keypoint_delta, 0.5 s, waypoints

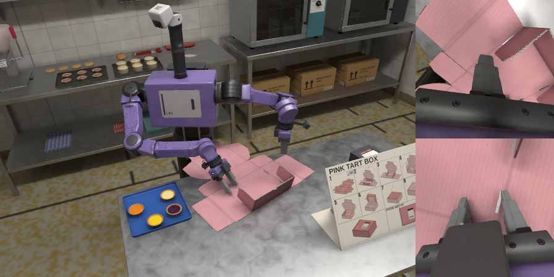R 40 977 1127, 49 82 -31, -53 0 -85, 50. L 284 860 1216, 0 100 -1, -28 -1 -96, 0. Base. Camera 1838, -4 54 84, 100 7 0

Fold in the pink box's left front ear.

R500504498502501504497500496 L503501509500500505502500504 B500500500
